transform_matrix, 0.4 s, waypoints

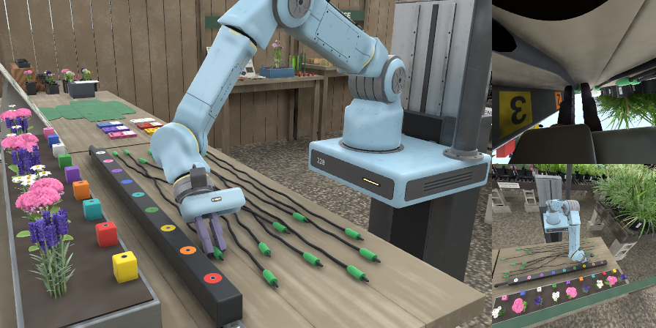R 630 230 14, 2 70 -71, -100 3 0, 10. Base. Camera 886 799 352, -47 -83 -30, -87 49 0
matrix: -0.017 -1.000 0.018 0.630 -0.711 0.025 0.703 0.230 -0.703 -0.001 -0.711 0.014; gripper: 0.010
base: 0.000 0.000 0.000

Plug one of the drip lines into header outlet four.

matrix: 0.255 -0.967 -0.003 0.632 -0.860 -0.228 0.456 0.220 -0.442 -0.113 -0.890 0.085; gripper: 0.000
